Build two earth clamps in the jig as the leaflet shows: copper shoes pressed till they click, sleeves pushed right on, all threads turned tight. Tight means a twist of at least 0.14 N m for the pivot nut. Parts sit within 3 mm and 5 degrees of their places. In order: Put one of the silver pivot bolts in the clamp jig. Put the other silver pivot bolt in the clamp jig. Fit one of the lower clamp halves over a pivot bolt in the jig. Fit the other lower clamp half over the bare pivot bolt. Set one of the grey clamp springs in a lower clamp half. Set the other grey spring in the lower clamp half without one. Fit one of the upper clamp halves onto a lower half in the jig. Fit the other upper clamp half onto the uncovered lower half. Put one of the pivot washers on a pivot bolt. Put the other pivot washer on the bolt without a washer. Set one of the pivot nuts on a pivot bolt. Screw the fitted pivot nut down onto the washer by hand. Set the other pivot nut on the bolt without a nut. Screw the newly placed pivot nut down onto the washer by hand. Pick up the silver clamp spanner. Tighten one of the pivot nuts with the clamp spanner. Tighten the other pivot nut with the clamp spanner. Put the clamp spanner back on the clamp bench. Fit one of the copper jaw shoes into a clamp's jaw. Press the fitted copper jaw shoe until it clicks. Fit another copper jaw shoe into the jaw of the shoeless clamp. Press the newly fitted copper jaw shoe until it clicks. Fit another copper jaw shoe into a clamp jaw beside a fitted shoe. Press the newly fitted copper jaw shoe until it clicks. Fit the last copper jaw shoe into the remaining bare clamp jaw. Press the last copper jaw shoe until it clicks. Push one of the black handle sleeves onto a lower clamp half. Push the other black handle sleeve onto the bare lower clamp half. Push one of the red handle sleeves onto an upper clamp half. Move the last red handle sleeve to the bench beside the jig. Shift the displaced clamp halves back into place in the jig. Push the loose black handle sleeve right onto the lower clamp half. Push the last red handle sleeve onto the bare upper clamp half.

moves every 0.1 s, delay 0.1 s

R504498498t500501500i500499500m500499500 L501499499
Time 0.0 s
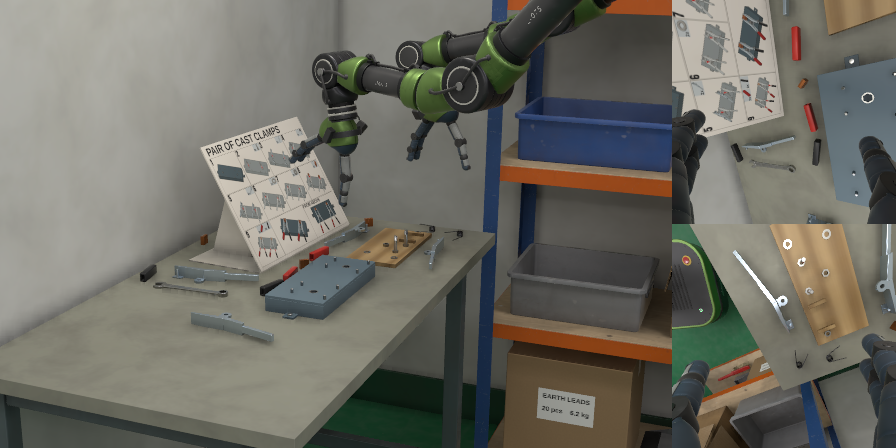C516 R558635837500600500427500568126t500425646i512574647m488574647e614549805 L491634791465588533564548440126t500575645i512426647m488426647e563574723

R505504501501500502500t500509500i500491500m500491500 L505499497501500501500
R507513505504500505500t500512500i500488500m500488500 L510499492502500503500
R516524511504498507500t500511500i500489500m500489500 L520500483505500506500
R528531516504494507500t500510499i500490499m500490499 L530500473508500509500
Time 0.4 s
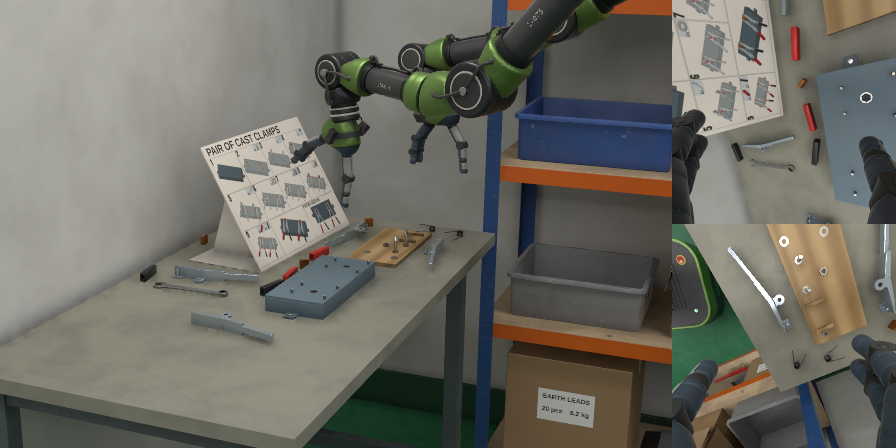C516 R560639839496600503427495568109t500436646i512562647m488562647e619557804 L493634789463586535563551441126t500575645i512426647m488426647e567579720

R541536521502491506500t500511500i500489500m500489500 L539500465510500511500
R551538523501490505500t500511500i500489500m500489500 L543499462511500513500
R558538523501490504500t500512500i500488500m500488500 L539499466510500512500
R562538520501490503500t500511500i500489500m500489500 L530500474508500509500
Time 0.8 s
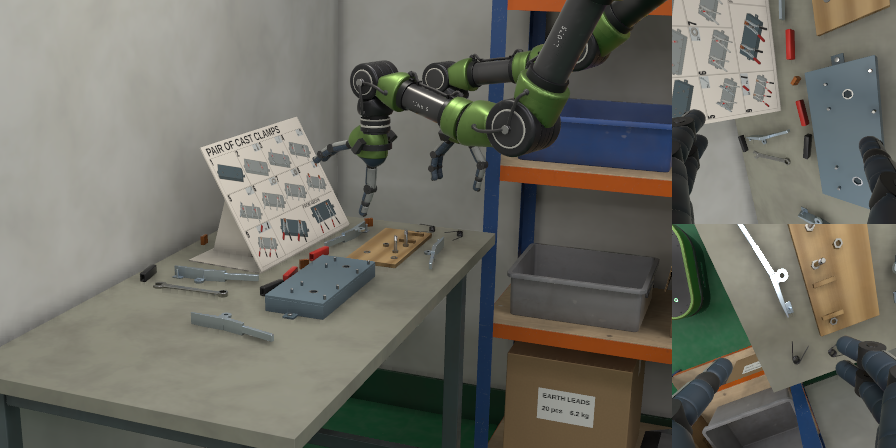C516 R578654847489599503420489558079t500451646i512547647m488547647e632570803 L507634776451574546554567449126t500575645i512426647m488426647e586593702

R565536516501491502500t500511500i500489500m500489500 L518500484505500506500
R568534512501492501500t500511500i500488500m500488500
R570530507501493500500t500512500i500488500m500488500 L503500497501500501500
R572527503500493499500t500512500i500488500m500488500 L501499499
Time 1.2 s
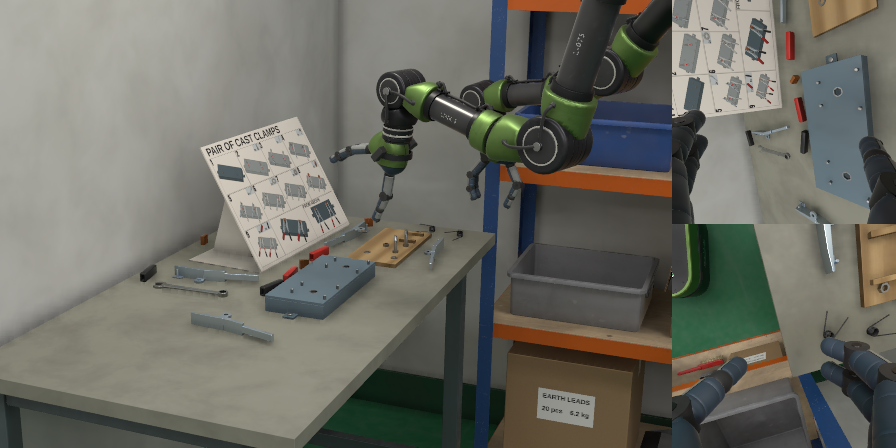C516 R600665851487599503414487550052t500465646i512534647m488534647e648583798 L510634773448571548551571451126t500575645i512426647m488426647e592596696

R573523499500494499500t500512500i500488500m500488500
R574519495500494499500t500513500i500487500m500487500
R575516490500494498500t500502499i500498499m500498499
R575512486500494498500t500512496i500490497m500490497
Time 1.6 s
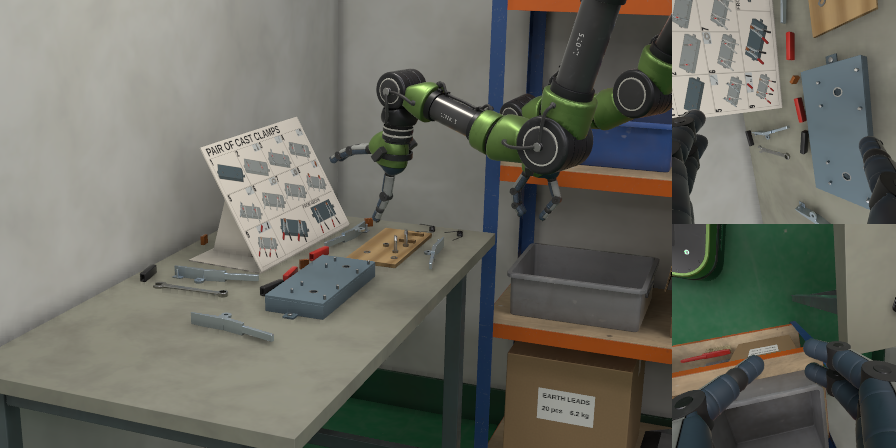C516 R626672849488599501411489544031t500476645i512523646m488523646e663592789 L510634773448571548551571451126t500575645i512426647m488426647e592596696

R574508481500494497500t500505500i500495500m500495500
R573503477500494497500t500513497i500490498m500490498
R571499473500494497500t500522490i500482494m500482494
R570494469500494496500t500504499i500497499m500497499
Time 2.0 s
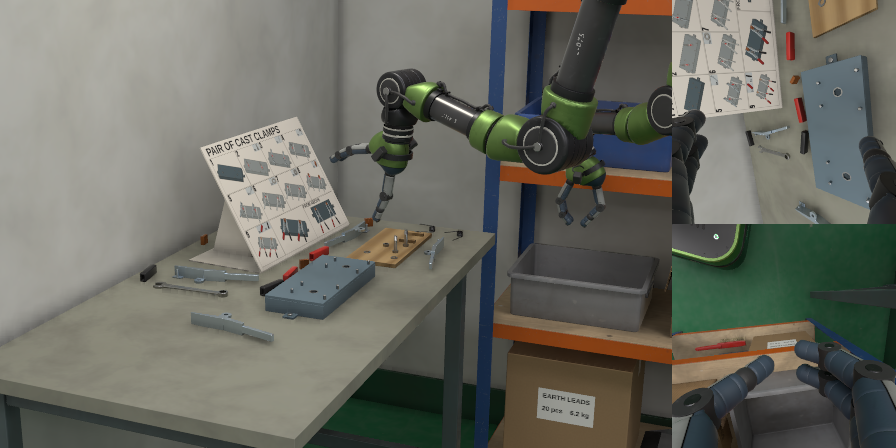C516 R647673842490599500408491538006t500490642i512513644m488513644e677597774 L510634773448571548551571451126t500575645i512426647m488426647e592596696

R568491466500494496500t500491504i500506503m500506503
R567488464500495495500i500510504m500510504
R564487464500495495500
R562487466501495494500
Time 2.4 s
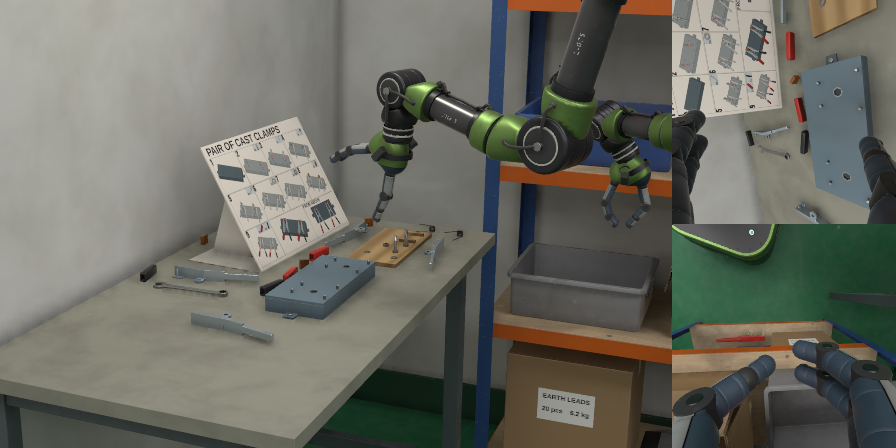C516 R670670830494600499405495532018t500482645i512517646m488517646e686599756 L510634773448571548551571451126t500575645i512426647m488426647e592596696

R553490472501496495500
R541494479501497496500
R526498488500498497500
R513500494
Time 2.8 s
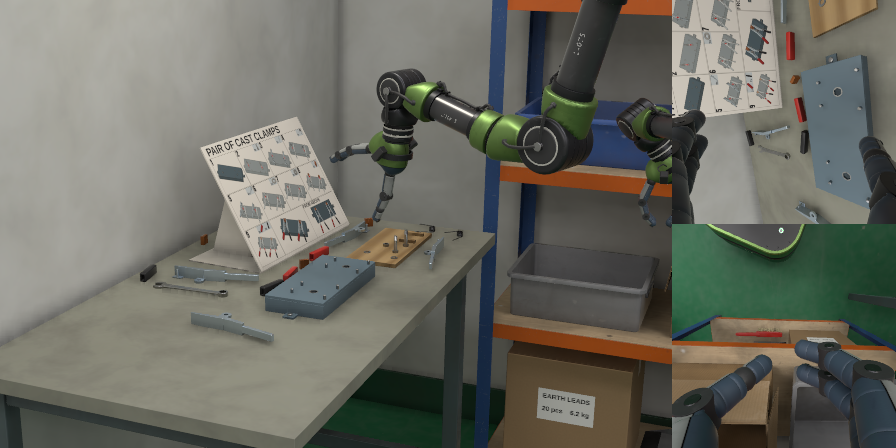C516 R686667822499600500404499528019t500481646i512518646m488518646e688597744 L510634773448571548551571451126t500575645i512426647m488426647e592596696

hold
hold
hold
hold
hold
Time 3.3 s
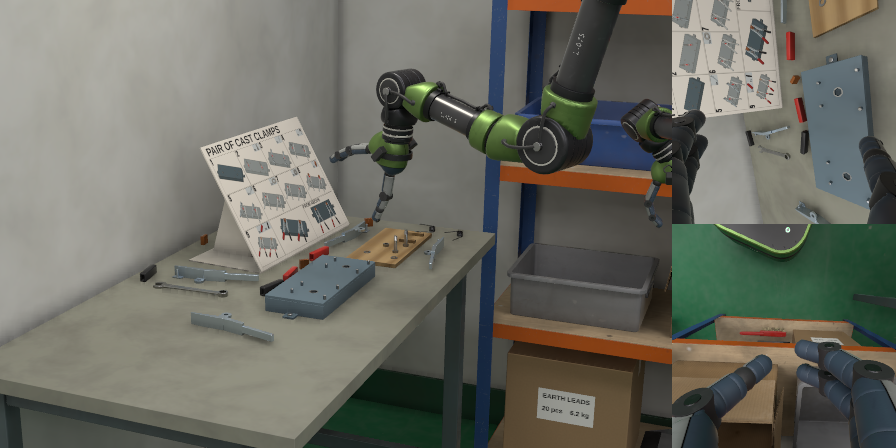C516 R687667822500600500404500528019t500481646i512518646m488518646e688597744 L510634773448571548552571451126t500575645i512426647m488426647e592596696

R501499499
L501499498
R501499499
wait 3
B504502502
B512505505
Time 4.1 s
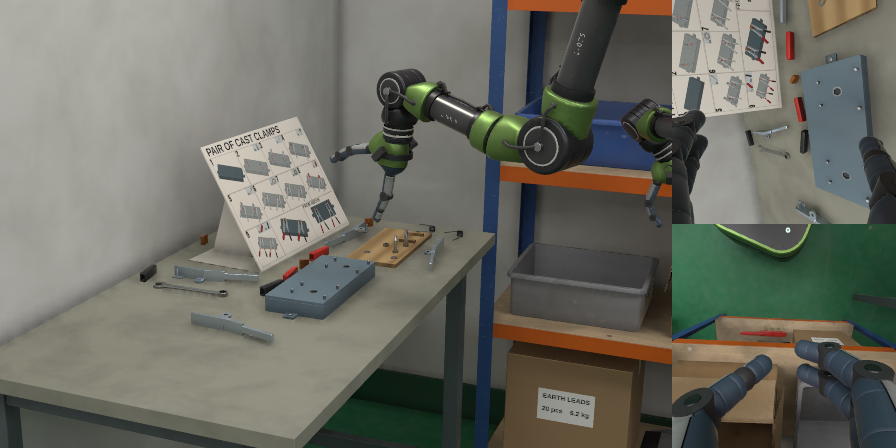C516 R686667822500600500404500527019t500481646i512518646m488518646e688597744 L510634772448571548552571451126t500575645i512426647m488426647e592596696

B520509509
B527513513
B534517516
B541520519
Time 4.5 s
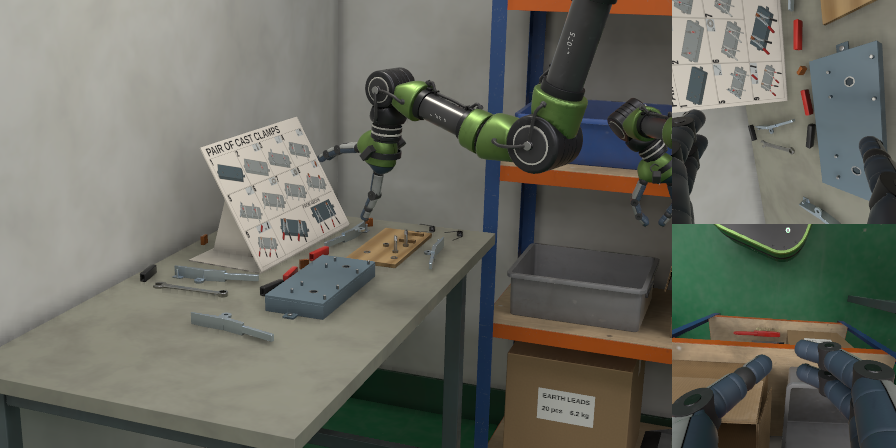C516 R674667826499600500403499525019t500481646i512518646m488518646e675597748 L499634771447571546553571453126t500575645i512426647m488426647e580596697

B546522521
B550525524
B553527525
B556528527
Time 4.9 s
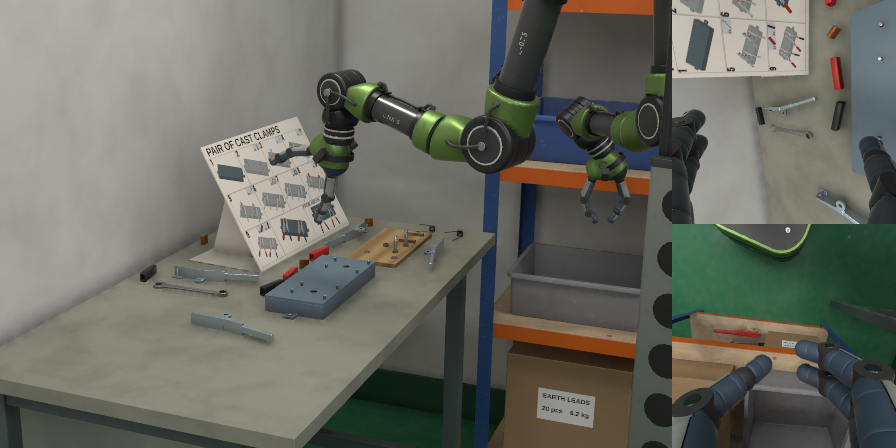C516 R644667833500600500402500518019t500481646i512518646m488518646e649597756 L473634766444571543556571457126t500575645i512426647m488426647e558596698

B559529528
B560529529
L500500499 B560529528
B559529528
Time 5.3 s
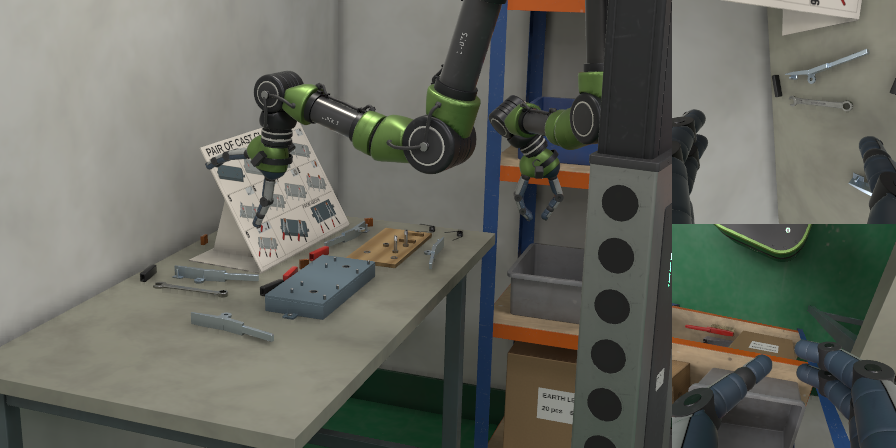C516 R601667839500600500400500509019t500481646i512518646m488518646e617597763 L437634757440571537560570462126t500575645i512426647m488426647e532596697

B557528527
B553527525
B549525523
B545522521
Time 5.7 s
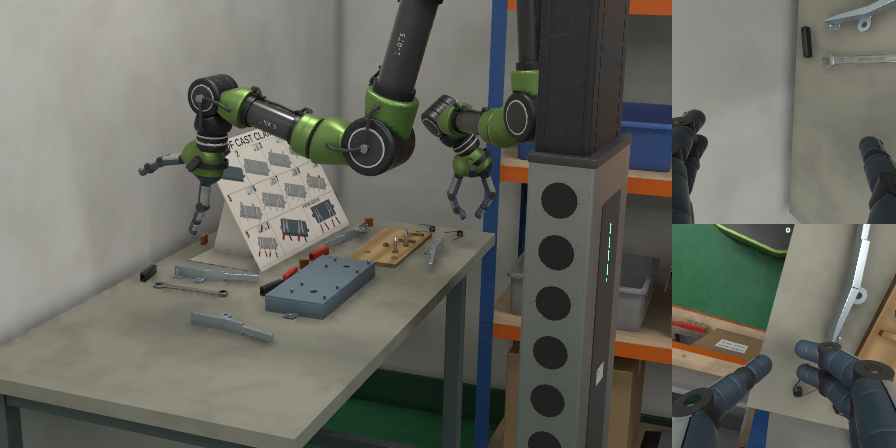C516 R570667841500600500400500502019t500481646i512518646m488518646e588597766 L412634748438571533562570466126t500575645i512426647m488426647e509596694

B540518519
B533516516
B526513512
B519509508
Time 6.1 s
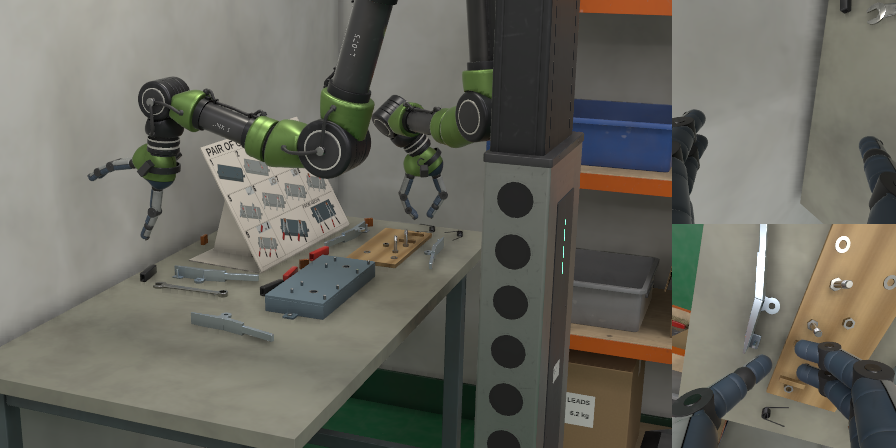C516 R545667841500600500400500497019t500481646i512518646m488518646e570597767 L392635740436571530564570470126t500575645i512426647m488426647e494596692

B511505505
R503500500
hold
hold
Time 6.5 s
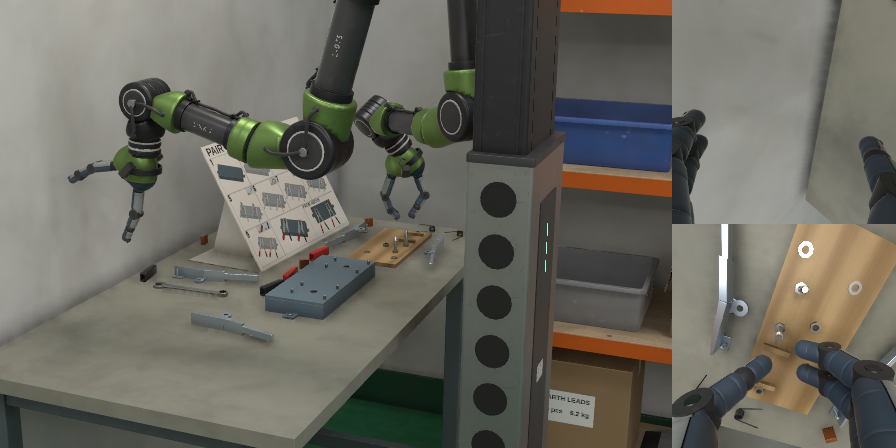C516 R540667841500600500400500495019t500481646i512518646m488518646e566597767 L388634737436571529565570470126t500575645i512426647m488426647e491596691

hold
hold
hold
hold
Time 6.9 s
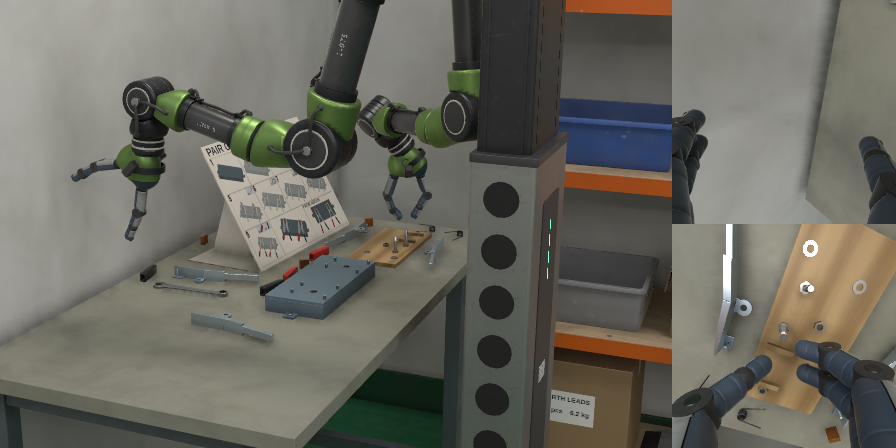C516 R540667841500600500400500495019t500481646i512518646m488518646e566597767 L388634738436571529564571470126t500575645i512426647m488426647e491596691

hold
hold
hold
hold
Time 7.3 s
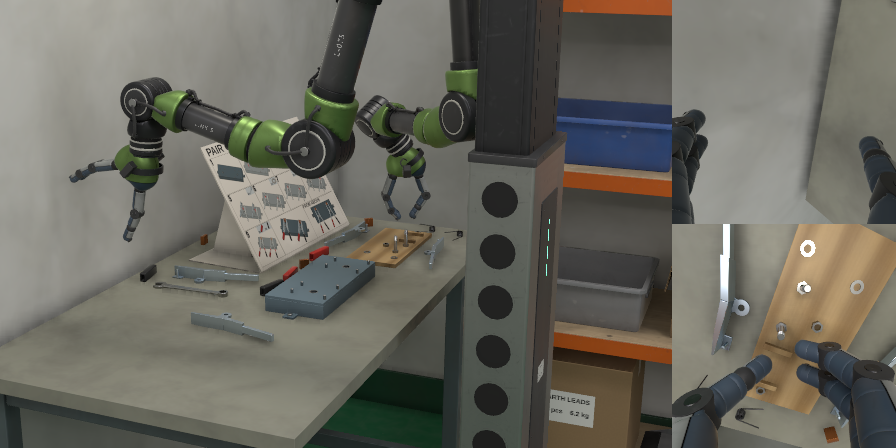C516 R540667841500600500400500495019t500481646i512518646m488518646e566597767 L389634738436571529564571470126t500575645i512426647m488426647e491596691

hold
R500505498
R501511496
R502517496
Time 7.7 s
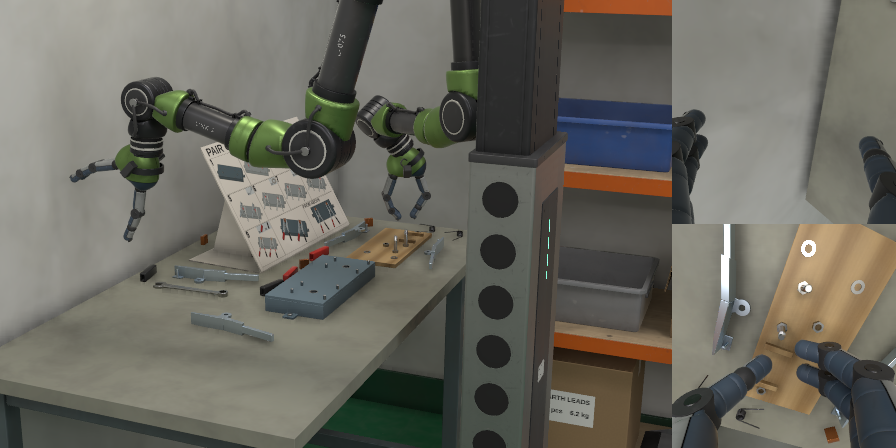C516 R540668841500600500400500495019t500481646i512518646m488518646e566597767 L388634738436571529564571470126t500575645i512426647m488426647e491596691

R502520496
R501520497
R501518498
R501514499
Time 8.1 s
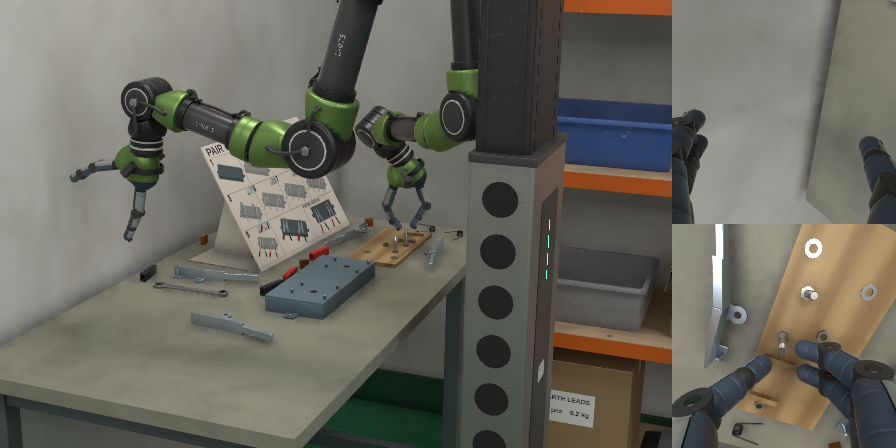C516 R540676839500600500400500495019t500481646i512518646m488518646e566597768 L389634738436571529564571470126t500575645i512426647m488426647e491596691

R501510500
hold
hold
R500500499
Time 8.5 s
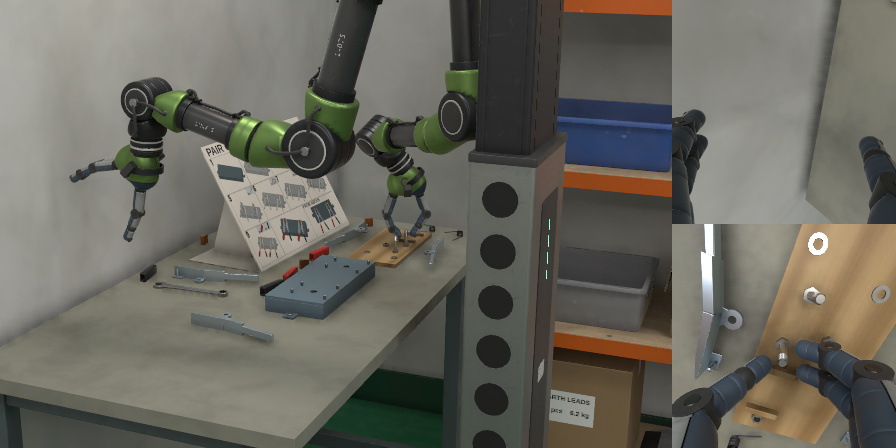C516 R540678840500600500400500495019t500481646i512518646m488518646e566597768 L388634738436571529564571470126t500575645i512426647m488426647e491596691

Rt500504500i500496500m500496500
Rt500505500
Rt500505500i500496500m500496500
Rt500505500i500496500m500496500
Rt500505500i500496500m500496500
